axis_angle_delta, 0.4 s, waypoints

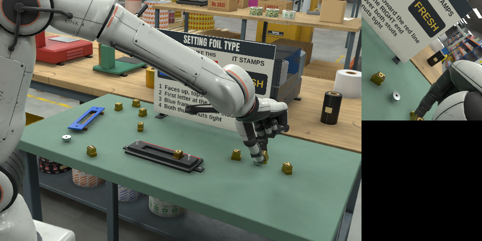R 484 -477 90, 23 -26 -94, 96 -8 26, 6, tips 21 45 176, 23 83 178, 9 63 95, -14 58 84, -30 58 76. Base. Camera -505 -596 553, 88 31 -37, 35 -94 4

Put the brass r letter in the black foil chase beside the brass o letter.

position: 0.0 7.8 0.9; rotation: -0.54 -0.84 -0.01 12.1; gripper: 0.0; thumb: 0.2 1.4 -0.4; index: 0.2 -1.4 -0.5; middle: 0.0 0.1 -0.5; ring: 0.0 0.2 -0.4; little: 0.0 0.1 -0.2
base: 0.0 0.0 0.0
